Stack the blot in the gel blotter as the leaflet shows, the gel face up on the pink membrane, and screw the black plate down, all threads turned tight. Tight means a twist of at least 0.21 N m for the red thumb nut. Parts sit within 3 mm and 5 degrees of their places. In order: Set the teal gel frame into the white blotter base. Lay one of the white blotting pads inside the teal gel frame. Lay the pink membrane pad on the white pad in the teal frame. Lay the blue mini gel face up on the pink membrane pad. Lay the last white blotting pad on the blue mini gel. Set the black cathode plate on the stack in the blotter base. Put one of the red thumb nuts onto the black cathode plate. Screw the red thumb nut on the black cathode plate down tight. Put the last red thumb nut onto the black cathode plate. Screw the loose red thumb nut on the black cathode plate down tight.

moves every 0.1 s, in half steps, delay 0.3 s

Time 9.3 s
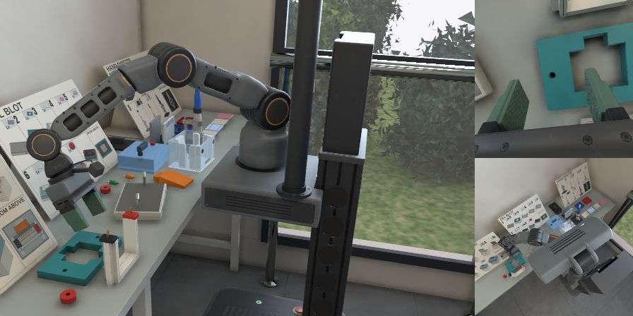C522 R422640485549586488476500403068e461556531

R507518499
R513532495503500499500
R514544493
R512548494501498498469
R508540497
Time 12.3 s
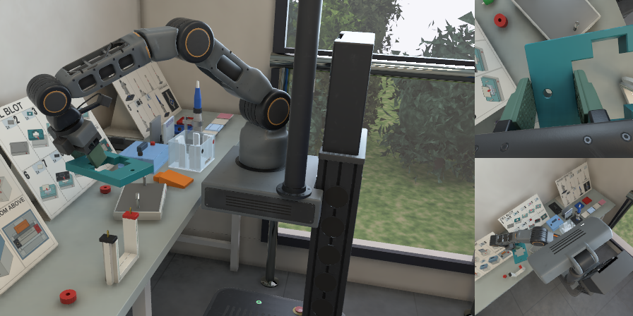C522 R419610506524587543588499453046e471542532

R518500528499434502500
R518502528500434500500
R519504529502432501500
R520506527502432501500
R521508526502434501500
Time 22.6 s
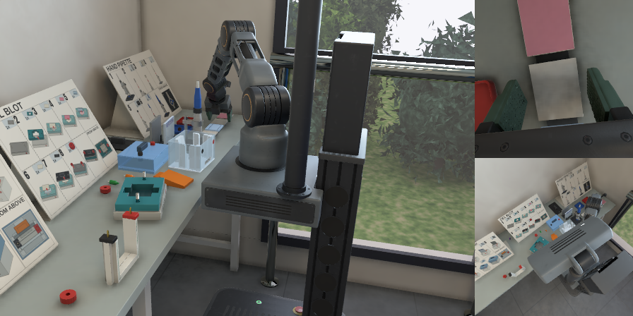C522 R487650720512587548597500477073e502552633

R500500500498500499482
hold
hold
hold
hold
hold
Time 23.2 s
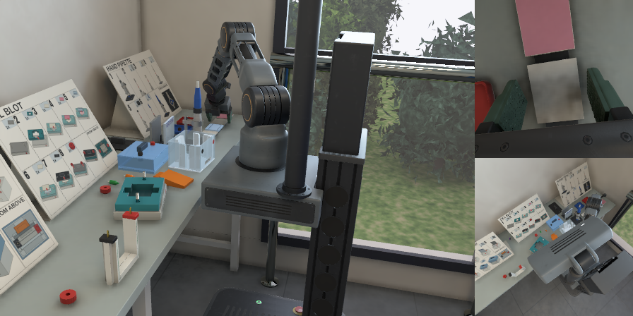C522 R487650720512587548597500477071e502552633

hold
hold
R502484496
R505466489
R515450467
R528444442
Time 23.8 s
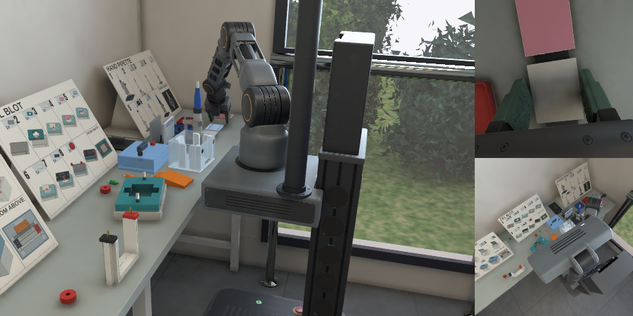C522 R487650720512587548597500476057e502552633

R531440422
R530444410
R524448403
R520452399500502500500
R513456398500512500500
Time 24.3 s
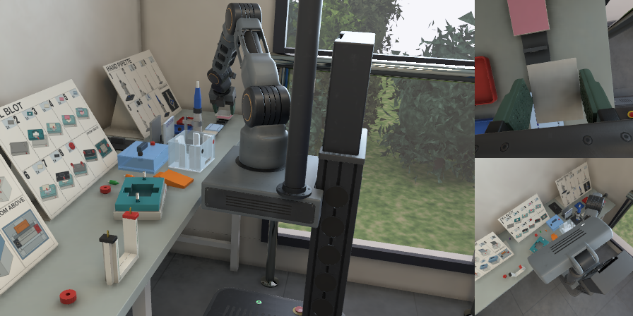C522 R493636706512587548597500477057e506538623

R508460395497522501500
R502464393497532501500
R499468391497542501500
R495470389498548499500
R491474389498552499500
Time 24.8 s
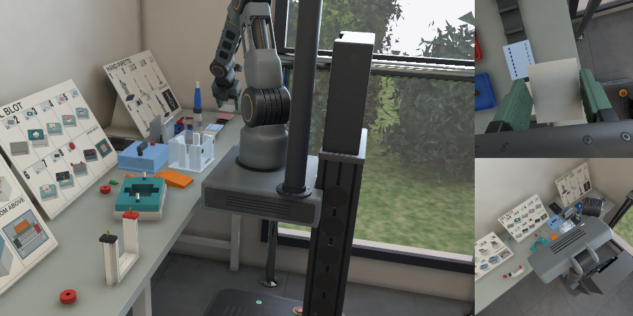C522 R497622676518587546593501463057e511518596

R485478387497556501500
R481482387497558501500
R476486387497560501500
R473488385496564500500
R468490385496566498500
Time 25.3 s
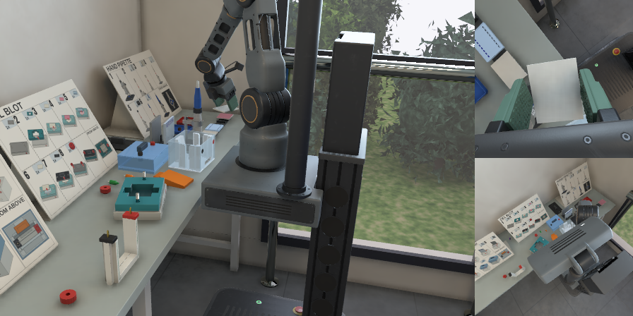C522 R494615649536587534569500427057e513514582

R465494388496566498500
R460496388498568499500
R456498388498568499500
R452502386497568501500
R450506390497568501500
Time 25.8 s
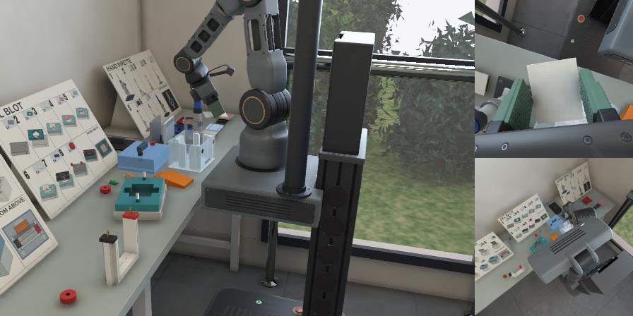C522 R486612618549587507516499401057e513513575

R449508394497568501500
R444510394497568501500
R442512393499566502500
R440516394499564502500
R438520397497562501500
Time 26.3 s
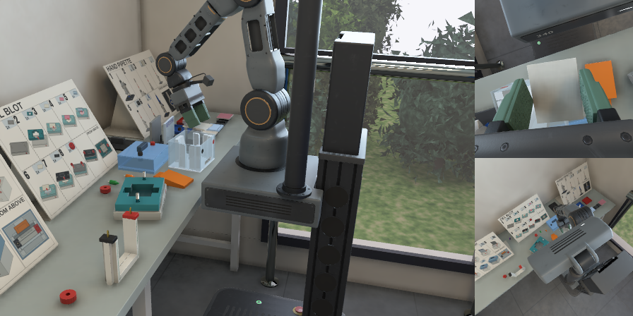C522 R474613589545587478456500410057e510513573

R436522401497562501500
R436524401497558501500
R436528403497556501500
R434534406497552501500
R437542410497548501500
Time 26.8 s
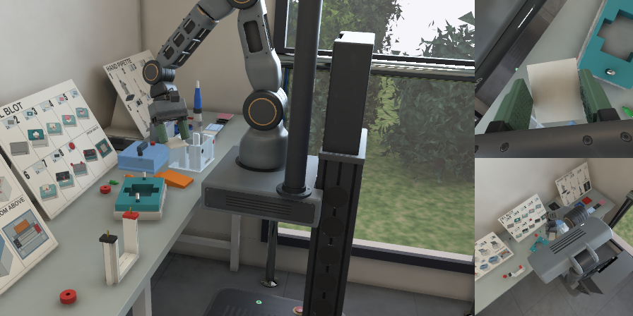C522 R458618561526587458414500449057e505514571

R444554422497542501500
R454562438499536502500
R472556467499520502500
R490544489
R498524499
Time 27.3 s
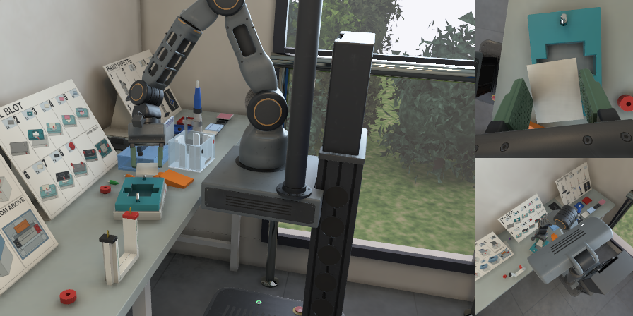C522 R442630538506587451401501489057e493518566

R500508500
R500502500500502500500
hold
R499500497
R500502491
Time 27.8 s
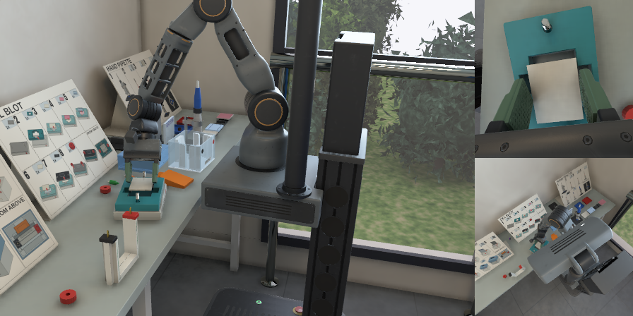C522 R440638535502587450400500495057e484522564

R500504487
R499510488497498501500
R499514493
R499516497
R500518500
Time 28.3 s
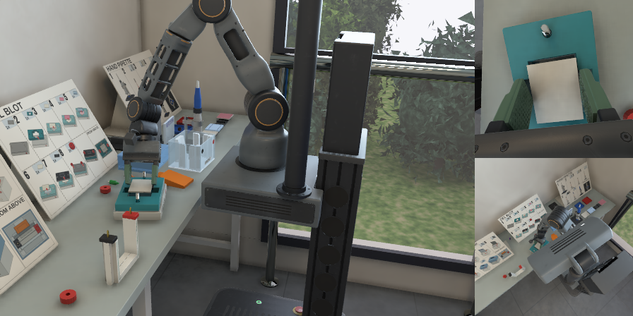C522 R440639533502587450400500495057e483522563

R500516500
R500514500
hold
hold
hold
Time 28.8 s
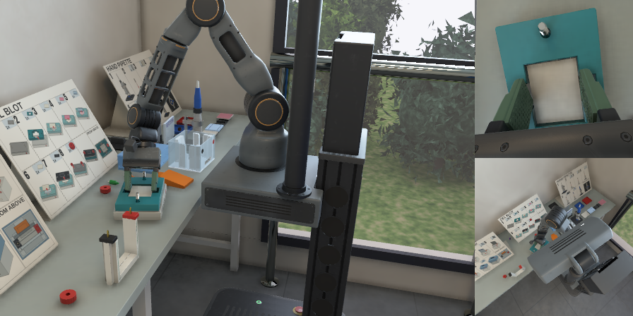C522 R440643533502586449400500495057e480525563

R500500500500500500509
hold
hold
hold
hold
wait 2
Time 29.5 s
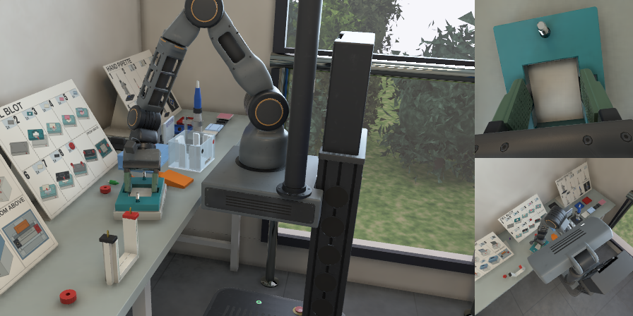C522 R440644533502586449400500495063e479525563

hold
R500484500
R501468503500500500507
R509454518
R518450537
R531448561500498500500
R538450578504496502500
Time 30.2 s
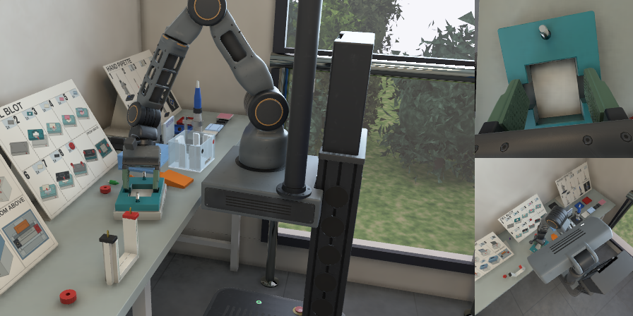C522 R440641533502586449400500495066e482523563

R545456588508486506500
R547462593510476511500
R546468595511470514500
R545472597515468516500
R544476598516464517500
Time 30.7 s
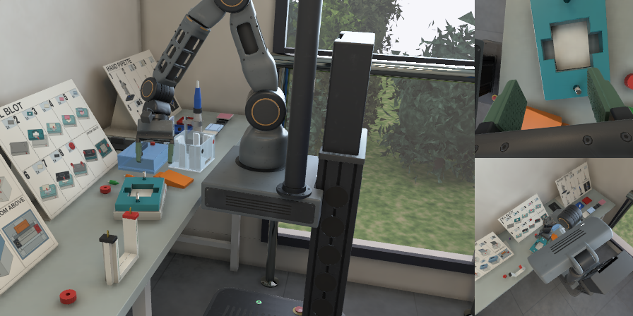C522 R448627550502587451401497490073e499515569

R543478600516462518500
R542482602517460519500
R542484602520458518500
R540486603522454519500
R539488605523452517500
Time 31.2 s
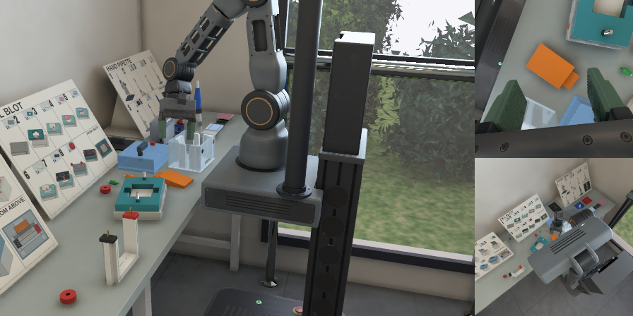C522 R460619576501592462410484460073e515512570

R538488607524452516500
R537490608524450516500
R535494608523448511500
R534496609524448509500
R534496609525446508500
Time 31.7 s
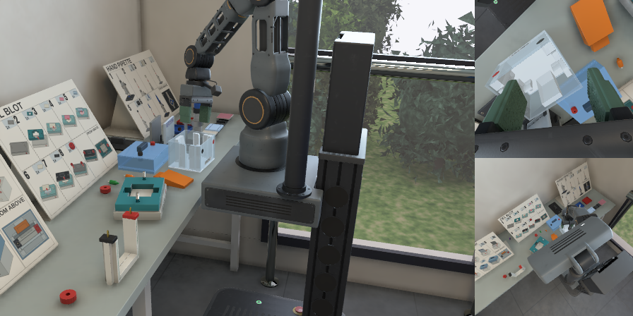C522 R471615604495598479438480424073e521512569

R533498609527446504500
R530500609527446499500
R530504609525446494500
R529506611525446490500
R528506613524446487500
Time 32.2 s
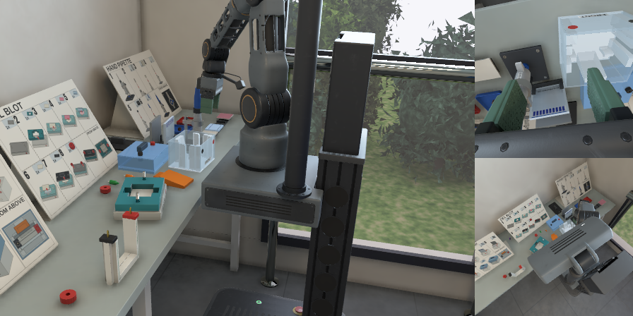C522 R481614636492600499488498401073e517513578

R526508612523448484500
R525510611522450482500
R522512612520450481500
R519516613519450478500
R517518612517452477500
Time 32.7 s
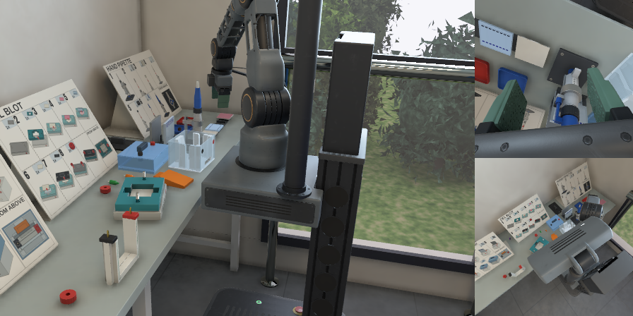C522 R489616666498599517537516408073e513517594

R515520613516454476500
R511522612514458476500
R509526611514460476500
R506530609513462477500
R501534609512464479500
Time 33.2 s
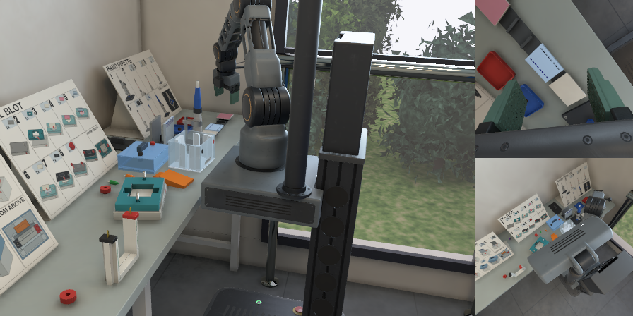C522 R494619693505595531572518433073e511525609

R496538607511466481500
R493542603510468483500
R489546597510474485500
R486548584505482489500
R485544559503490495500
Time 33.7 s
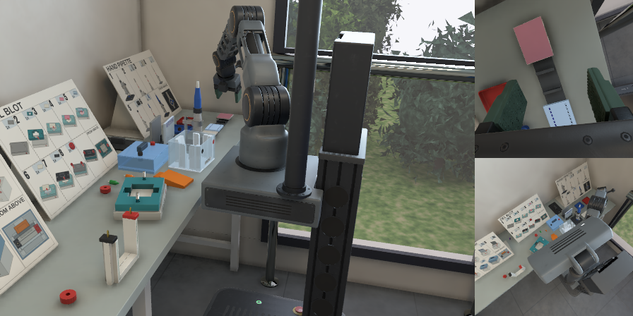C522 R495628722511590543593506463073e508542627

R491534533
R493520514
hold
hold
hold
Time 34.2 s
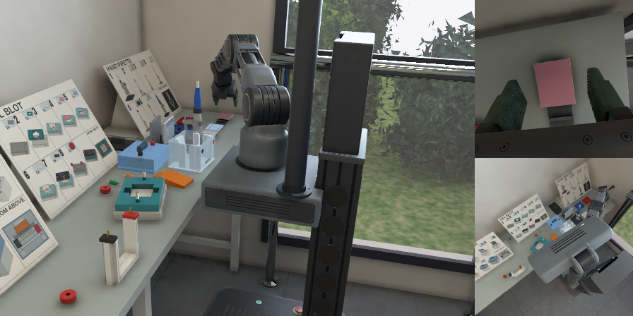C522 R493639740512587548597500477073e506564639

R498516499
R496534498
R496540498500502500500
R498536499
R498528499
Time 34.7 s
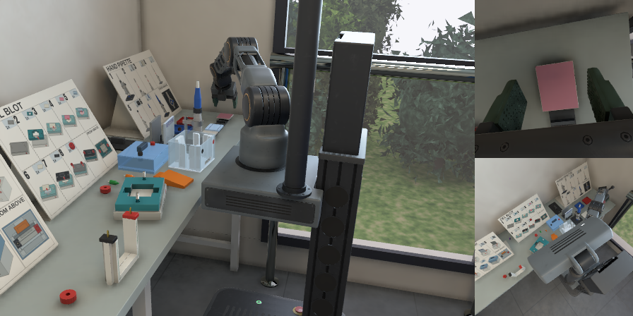C522 R492641741511587548597500477073e506566640

R500522500
hold
R500502500
R500500500500500500482
hold
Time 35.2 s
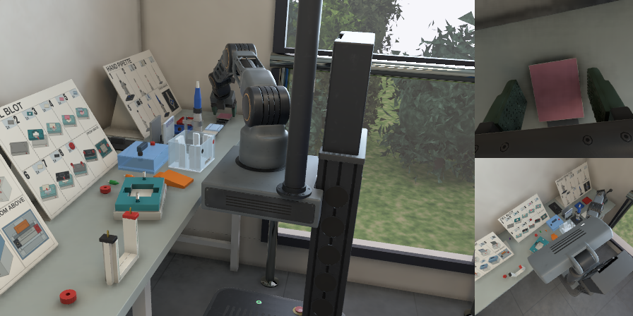C522 R492650740512587548597500476073e505571641

hold
hold
hold
hold
hold
hold
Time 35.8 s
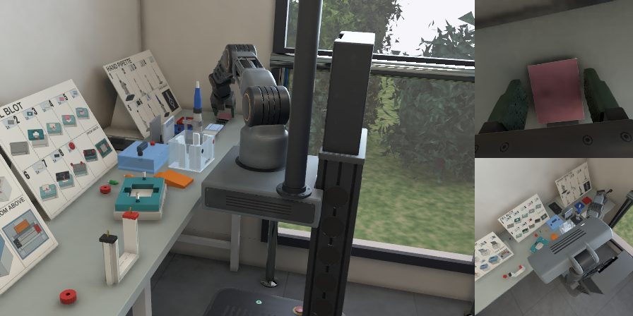C522 R492650740512587548597500476062e505571641

R499484497500500500497
R502466490
R507448466
R513442440
R515438421
R516438410
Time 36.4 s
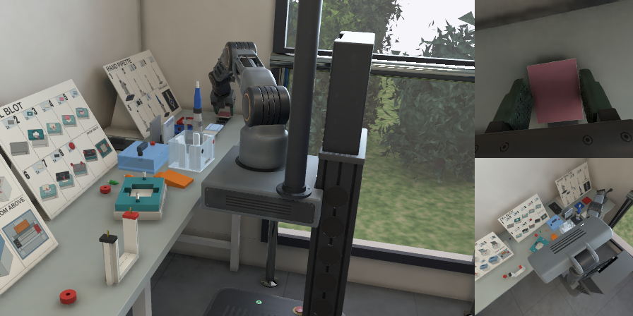C522 R492647740512587548597500476057e505568640

R513442407
R512446401498504499500
R509450398498516499500
R507454397499528502500
R505458396499536502500
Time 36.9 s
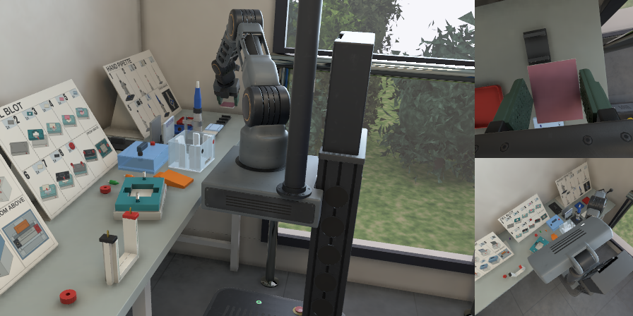C522 R496630719512587549597500476057e508540626

R503460395500540500500
R500462394498544499500
R499466391497548501500
R495470389499552502500
R493474388499554502500
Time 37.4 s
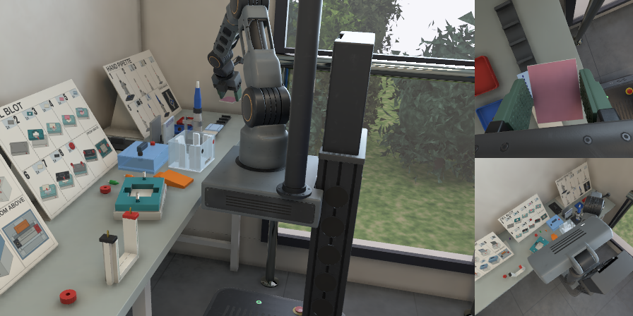C522 R498618691523586545588501453057e509523605

R487478388499554502500
R484482388497556501500
R481484387497558501500
R478488383497560501500
R475492386497560501500
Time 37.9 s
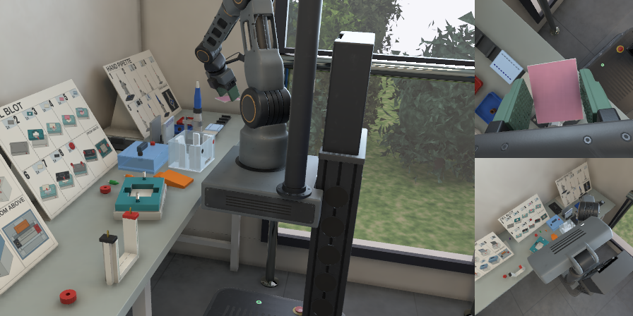C522 R496609661540587530557502418057e511515587

R472494387497562501500
R467498387497562501500
R463502387497562501500
R458506387497562501500
R457508391496562503500
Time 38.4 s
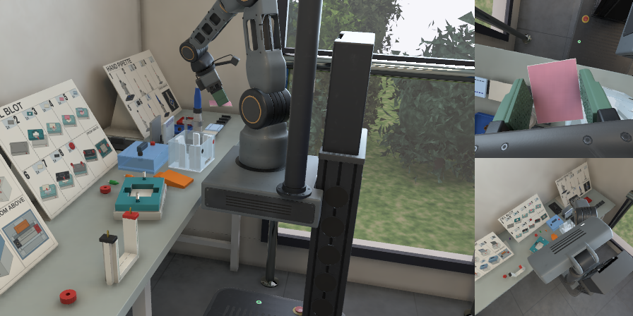C522 R490606631549587504506501400057e513513577

R455512390496562503500
R451514393497562501500
R447518393497560501500
R444520394497558501500
R444522398497556501500
